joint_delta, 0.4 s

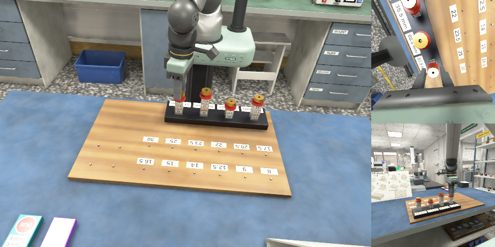R joints -22 30 -37 113 25 44 73, 500 -65 113, 0 0 -100, 98 -22 0, 35. Torso joints 505. Base. Camera 1186 -27 579, -76 -2 -65, -6 100 5

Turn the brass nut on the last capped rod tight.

R602473629498406484072500 B500500500
